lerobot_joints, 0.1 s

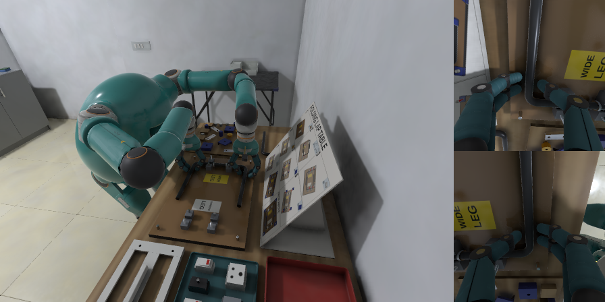R joints 110 57 -68 139 94 -91 -82, 322 -88 34, 0 0 -100, -99 -17 0, 24, tips 0 -21 145, 12 20 146, -12 20 146. L joints 124 30 -83 77 -81 85 -96, 527 -53 32, -1 0 -100, -98 -18 1, 25, tips 0 22 146, 12 -20 146, -12 -20 146. Torso joints 351. Base. Camera 706 -689 563, -30 78 -55, 94 34 -4
{"right_j1.pos": 110.1, "right_j2.pos": 56.9, "right_j3.pos": -68.2, "right_j4.pos": 139.4, "right_j5.pos": 93.9, "right_j6.pos": -90.9, "right_j7.pos": -82.4, "right_grip.pos": 19, "right_thumb_x.pos": 0.0, "right_thumb_y.pos": -21.2, "right_thumb_z.pos": 145.0, "right_index_x.pos": 11.5, "right_index_y.pos": 20.0, "right_index_z.pos": 146.1, "right_middle_x.pos": -11.5, "right_middle_y.pos": 19.9, "right_middle_z.pos": 146.4, "left_j1.pos": 124.2, "left_j2.pos": 30.4, "left_j3.pos": -83.1, "left_j4.pos": 77.4, "left_j5.pos": -81.4, "left_j6.pos": 85.1, "left_j7.pos": -96.1, "left_grip.pos": 20, "left_thumb_x.pos": 0.0, "left_thumb_y.pos": 21.9, "left_thumb_z.pos": 145.5, "left_index_x.pos": 11.5, "left_index_y.pos": -19.9, "left_index_z.pos": 146.2, "left_middle_x.pos": -11.5, "left_middle_y.pos": -20.4, "left_middle_z.pos": 146.4, "t1.pos": 351.1, "forward.pos": 0.0, "left.pos": 0.0, "turn_left.pos": 0.0}

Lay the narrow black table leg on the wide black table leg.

{"right_j1.pos": 111.1, "right_j2.pos": 57.2, "right_j3.pos": -67.3, "right_j4.pos": 139.4, "right_j5.pos": 95.7, "right_j6.pos": -91.4, "right_j7.pos": -82.4, "right_grip.pos": 23, "right_thumb_x.pos": 0.0, "right_thumb_y.pos": -24.0, "right_thumb_z.pos": 145.0, "right_index_x.pos": 11.5, "right_index_y.pos": 21.7, "right_index_z.pos": 146.1, "right_middle_x.pos": -11.5, "right_middle_y.pos": 22.8, "right_middle_z.pos": 146.3, "left_j1.pos": 124.9, "left_j2.pos": 30.7, "left_j3.pos": -82.6, "left_j4.pos": 77.4, "left_j5.pos": -80.8, "left_j6.pos": 86.0, "left_j7.pos": -96.2, "left_grip.pos": 23, "left_thumb_x.pos": 0.0, "left_thumb_y.pos": 23.8, "left_thumb_z.pos": 145.5, "left_index_x.pos": 11.5, "left_index_y.pos": -22.7, "left_index_z.pos": 146.2, "left_middle_x.pos": -11.5, "left_middle_y.pos": -23.2, "left_middle_z.pos": 146.4, "t1.pos": 351.1, "forward.pos": 0.0, "left.pos": 0.0, "turn_left.pos": 0.0}
